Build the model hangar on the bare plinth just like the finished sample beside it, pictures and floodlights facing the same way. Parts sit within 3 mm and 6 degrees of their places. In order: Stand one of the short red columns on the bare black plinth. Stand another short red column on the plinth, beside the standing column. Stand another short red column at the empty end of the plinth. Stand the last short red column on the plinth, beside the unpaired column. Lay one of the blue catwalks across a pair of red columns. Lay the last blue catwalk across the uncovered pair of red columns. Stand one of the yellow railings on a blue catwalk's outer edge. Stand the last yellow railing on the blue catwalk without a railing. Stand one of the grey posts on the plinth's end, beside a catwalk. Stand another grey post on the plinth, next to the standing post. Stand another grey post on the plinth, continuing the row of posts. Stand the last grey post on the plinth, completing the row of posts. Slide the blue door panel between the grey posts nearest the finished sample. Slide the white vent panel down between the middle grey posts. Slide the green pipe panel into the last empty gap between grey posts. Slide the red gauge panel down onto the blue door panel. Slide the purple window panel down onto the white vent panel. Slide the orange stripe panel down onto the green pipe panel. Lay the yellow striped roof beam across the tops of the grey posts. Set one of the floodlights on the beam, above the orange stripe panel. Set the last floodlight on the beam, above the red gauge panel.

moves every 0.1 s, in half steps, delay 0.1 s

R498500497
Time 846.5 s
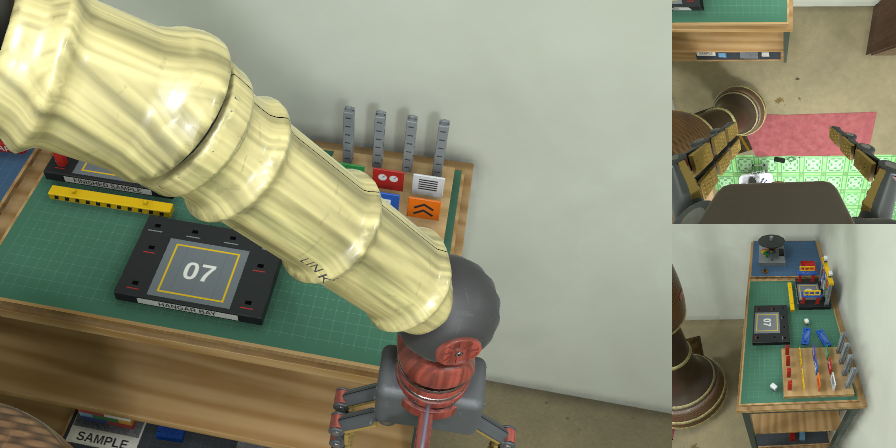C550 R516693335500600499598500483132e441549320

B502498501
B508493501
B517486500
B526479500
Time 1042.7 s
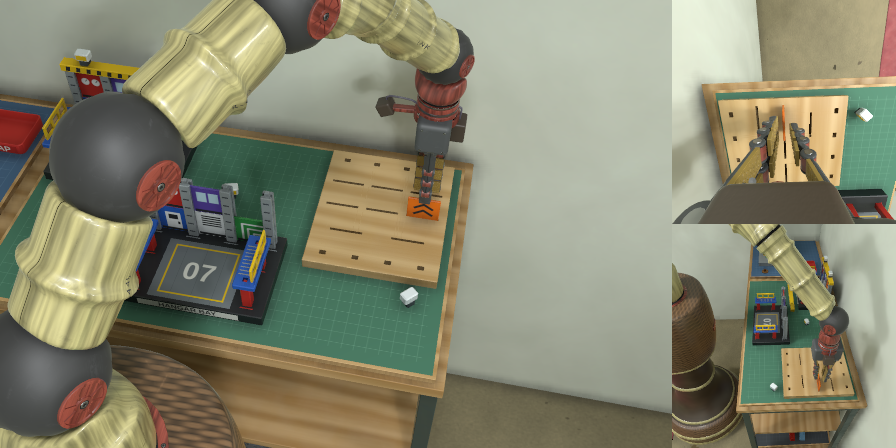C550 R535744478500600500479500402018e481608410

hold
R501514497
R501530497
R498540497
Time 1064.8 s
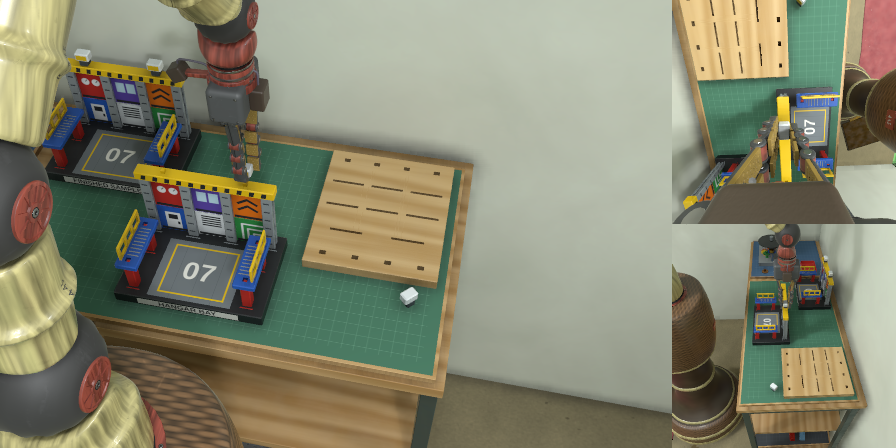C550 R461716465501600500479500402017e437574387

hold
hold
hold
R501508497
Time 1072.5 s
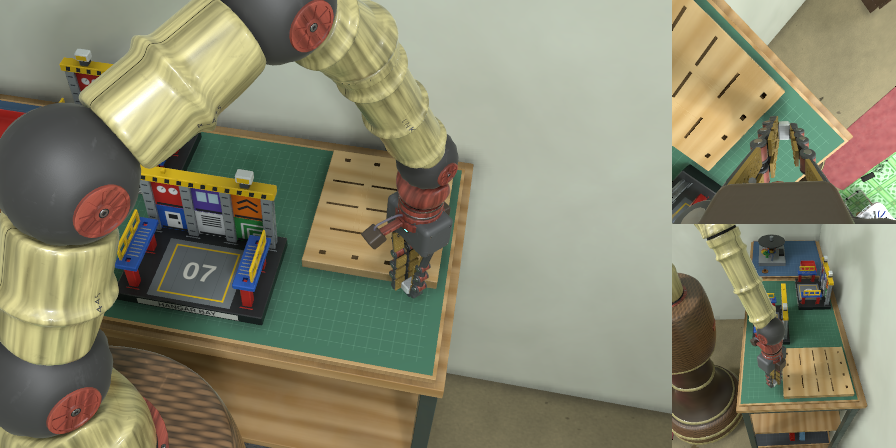C550 R526750436501600501558500418016e479597391

R469390508498480501500
R458396513498472501500
R449402517498466501500
R443416519498462501500
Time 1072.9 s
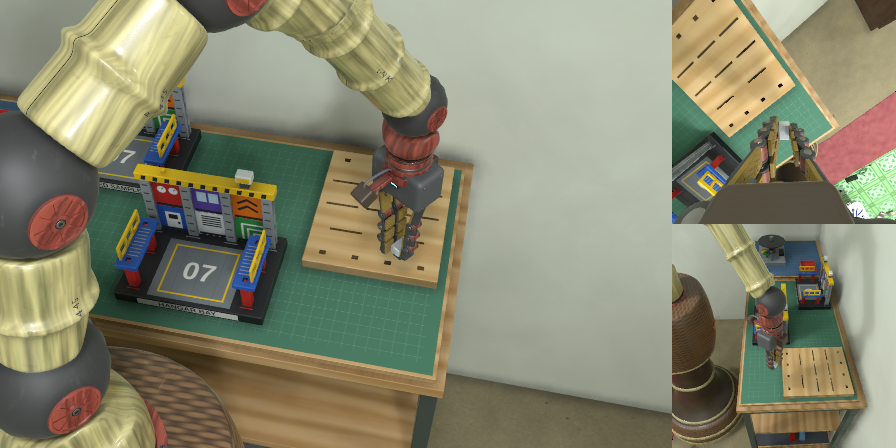C550 R520728438501600500569500428016e468583384

R439432521499460503500
R438448519499460503500
R438458519501460502500
R438468519500460500500
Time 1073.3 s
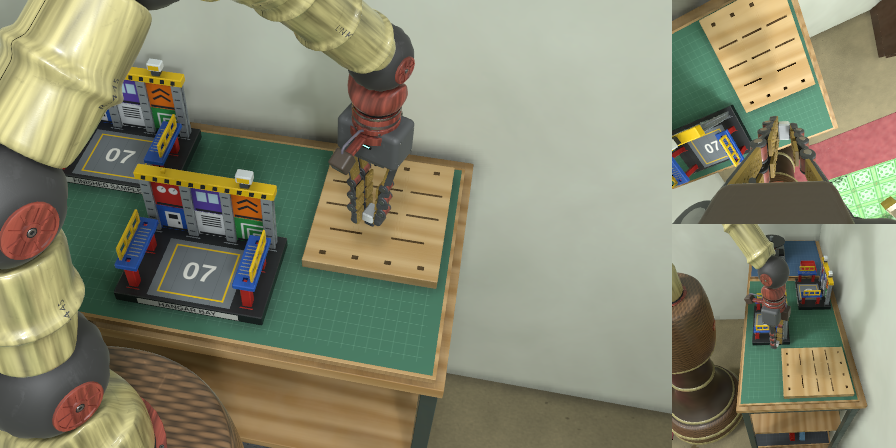C550 R508715442500600500586500449016e457575380

R438472519500460500500
R438478519500460500500
R438482519501460502500
R440486518501460502500
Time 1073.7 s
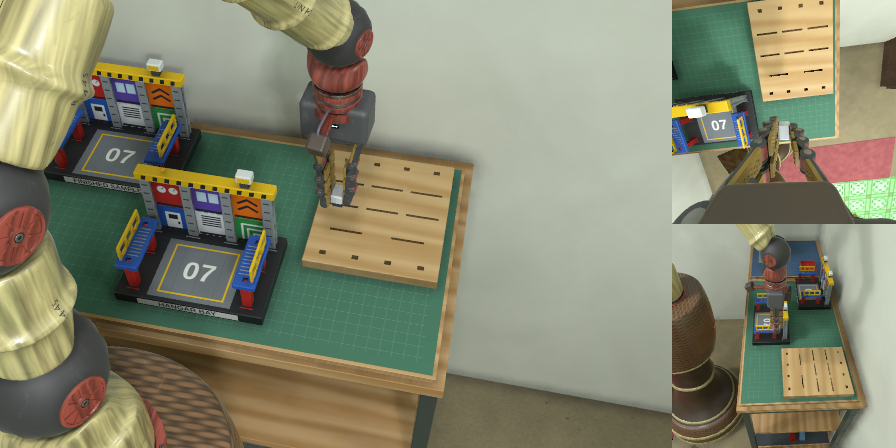C550 R496710447501600500597499476016e449572378

R440490518501460502500
R440494518501460502500
R441496520500460500500
R441498520500460500500
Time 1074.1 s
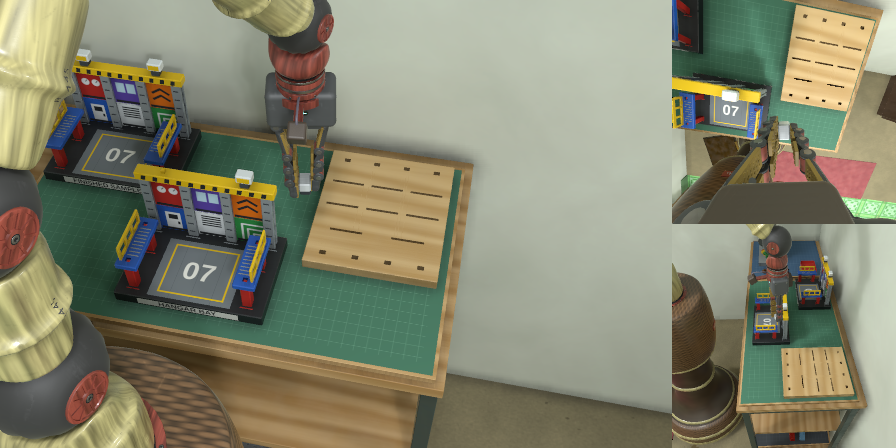C550 R484708451501600500600499504016e444570377

R440498518500460500500
R442500517501460502500
R442500517501460502500
R442502517499462503500
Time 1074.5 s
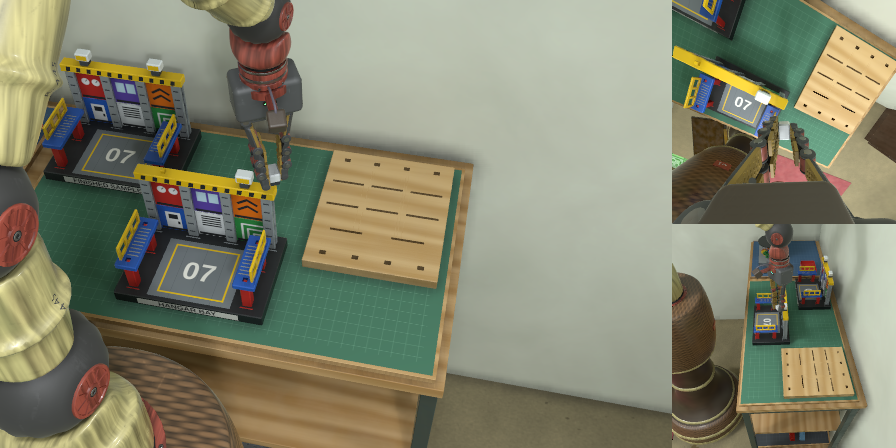C550 R472708456501600500595499532016e439570378

R440502518501462502500
R441502520501460502500
R443502519500460500500
R442500517500460500500
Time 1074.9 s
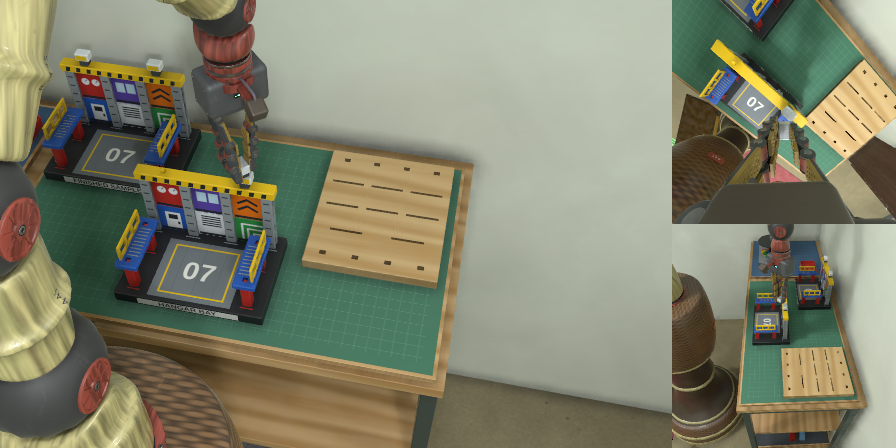C550 R460709460501600500583499556016e436570380

R442500517501460502500
R442500517501460502500
R443502519501460502500
R443502519501460502500
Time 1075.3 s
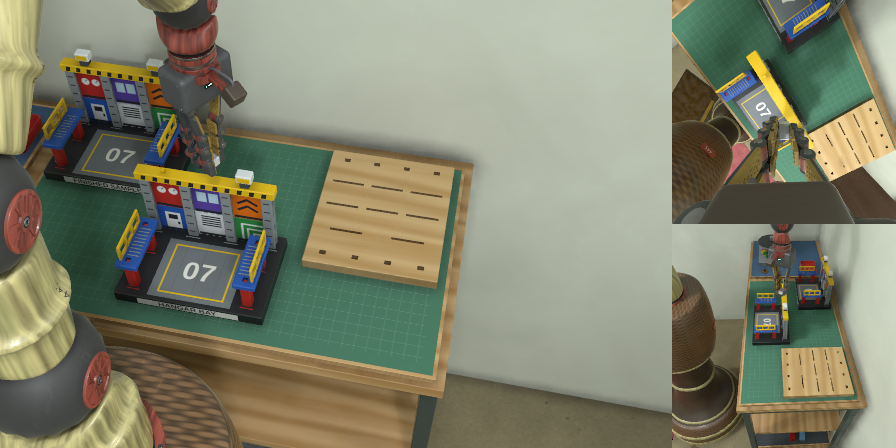C550 R448709464501600500564499577016e432570382

R443502519501460502500
R443502519500462500500
R444502518500462500500
R448510515501464502500
